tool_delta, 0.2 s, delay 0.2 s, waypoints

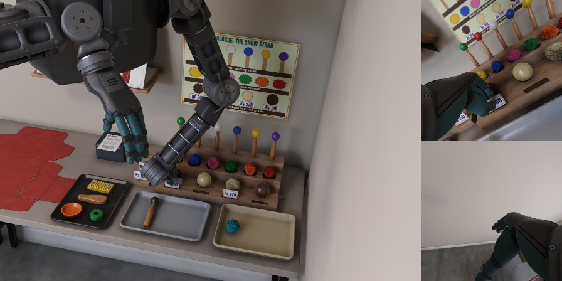R -132 503 791, 0 100 0, 68 0 -73, 96, tips 15 -12 123, 21 106 124, 4 106 125, -13 107 122. L -74 1115 1465, 9 96 27, -14 28 -95, 0, tips 16 -50 121, 22 -64 126, 5 -66 125, -10 -40 66. Base. Camera 1170, 4 53 85, 100 -7 0

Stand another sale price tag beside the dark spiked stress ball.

R500500499 L501500499500500500520t497519505i500496500m500497500r500500501 B500500500
